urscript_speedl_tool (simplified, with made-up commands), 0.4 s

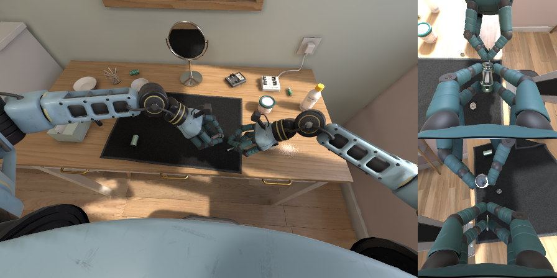R 85 491 264, -77 64 8, 20 13 97, 0, tips 19 -7 131, 19 6 130, -19 8 131, -19 -8 131. L 19 467 272, 70 71 -7, -9 0 -100, 14, tips 19 15 130, 19 -15 130, -19 -17 130, -19 15 130. Base. Head 6 60. Camera 618, 0 87 50, 100 0 0

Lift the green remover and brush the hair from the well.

right: speedl(in_tool([0.020, -0.001, -0.036, 0.00, -0.01, 1.45]), a=5)
right: rq_move(255)
right: set_thumb([0.000, 0.000, 0.000])
right: set_index([0.000, 0.000, 0.000])
right: set_middle([0.000, 0.000, 0.000])
right: set_ring([0.000, 0.000, 0.000])
left: speedl(in_tool([0.000, 0.000, 0.000, 0.00, 0.00, 0.00]), a=5)
left: rq_move(255)
left: set_thumb([0.000, 0.000, 0.000])
left: set_index([0.000, 0.000, 0.000])
left: set_middle([0.000, 0.000, 0.000])
left: set_ring([0.000, 0.000, 0.000])
set_base([0.000, 0.000, 0.000])
set_head([0.00, 0.00])
